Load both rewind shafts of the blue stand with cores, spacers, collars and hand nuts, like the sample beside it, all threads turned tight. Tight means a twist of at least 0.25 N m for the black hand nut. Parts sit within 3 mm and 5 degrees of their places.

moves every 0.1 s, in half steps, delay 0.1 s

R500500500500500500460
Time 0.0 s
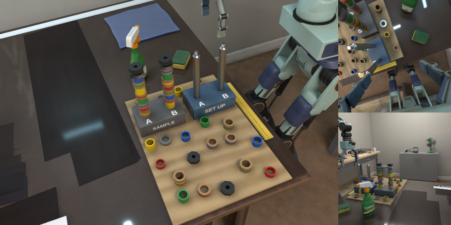C547 R526637474500600500474500597138e600525496

R478504501499494503460
R447508504497486508460
R419522500495480513460
R406534491494474516460
R402548480493470518460
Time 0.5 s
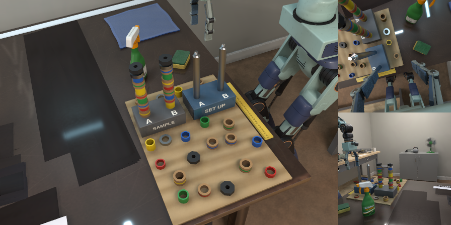C547 R510641474492600496460500592089e590529495

R407558471491470519470
R414562468490470517500
R415566465488470518500
R417568464488470516500
R417568464488470516500
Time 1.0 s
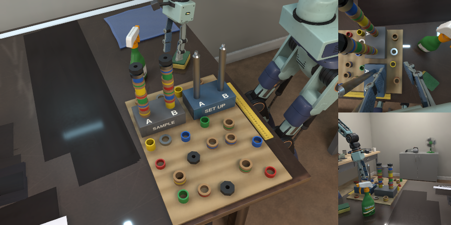C547 R486658465481597483435500576059e569540497

R417568464487470515500
R419568464485472515500
R419568466484474514500
R422566467486474513500
R433558471487478510500
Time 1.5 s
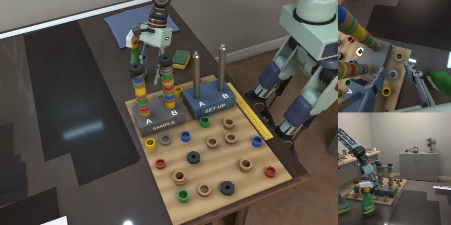C547 R462679454477591465416500554059e547562505

R448544477489484509500
R468526488492490506500
R489510494497496503500
hold
hold
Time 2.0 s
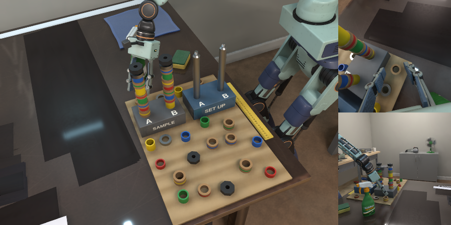C547 R457684452477588459413500549059e541573508

R500504500
R499528498
R498550496
R498552496
R499536498
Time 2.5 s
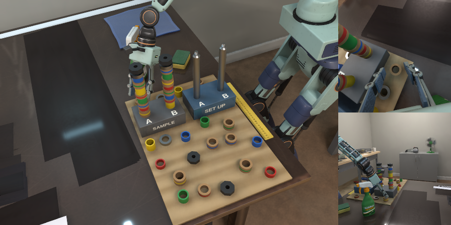C547 R457693451477588459413500549059e538579507

R500518500
hold
hold
R500500500500500500476
hold
hold
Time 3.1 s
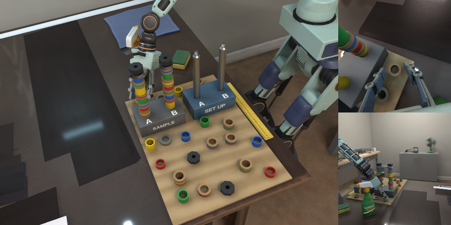C547 R457694451477588459413500549050e538580507

hold
hold
hold
R500500500500500500497
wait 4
R504468500
R511436500
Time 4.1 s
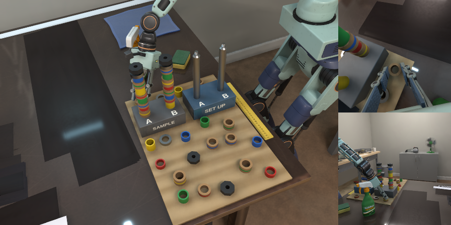C547 R457692451477588459413500549037e539579508

R523412498
R534410498499498498500
R540406498499496498500
R546408500500494500500
R551408502500494500500
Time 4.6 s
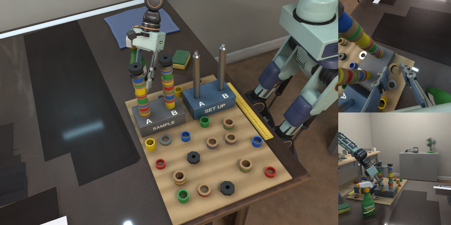C547 R466667451477588458412499547037e550558510

R554412503499494498500
R555412502499490498500
R555414502499488498500
R560416502499488498500
R565418500500486500500
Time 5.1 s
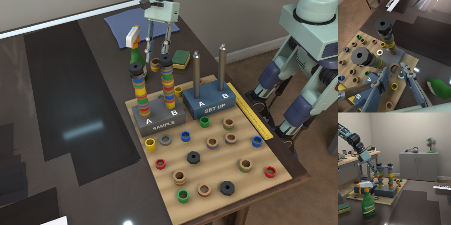C547 R480645452480588457409500541037e567542513

R570422495500482500500
R577430490501480497500
R583444481501478497500
R584458472499476498500
R570478471499480498500
